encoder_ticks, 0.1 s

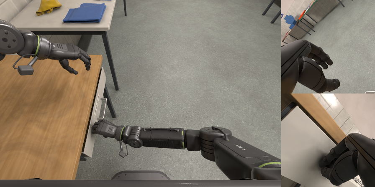R joints 35 12 -94 81 54 17 -18, 336 213 722, 19 74 -64, 15 62 77, 0, tips 11 30 101, 18 38 104, 3 40 105, -10 42 102, -23 44 92. L joints 71 73 -65 118 102 -55 -25, 466 210 991, 13 -9 -99, -43 89 -14, 30, tips 12 -18 105, 17 -60 105, 3 -61 106, -10 -61 102, -23 -62 92. Torso joints 674. Base. Head 0 55. Camera 125 1 1333, 57 0 -82, 0 -100 0
2442,2180,976,2969,2667,2245,1848,0,11,30,101,18,38,104,3,40,105,-10,42,102,-23,44,92,2858,2882,1310,3396,3205,1422,1766,30,12,-18,105,17,-60,105,3,-61,106,-10,-61,102,-23,-62,92,674,0,0,2048,2049,2675

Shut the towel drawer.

2439,2167,979,2958,2666,2241,1846,0,12,31,101,19,40,105,3,40,104,-10,42,102,-24,45,92,2858,2882,1310,3396,3205,1423,1766,30,12,-19,105,17,-60,105,3,-61,106,-10,-61,102,-23,-62,92,674,0,0,2048,2049,2674
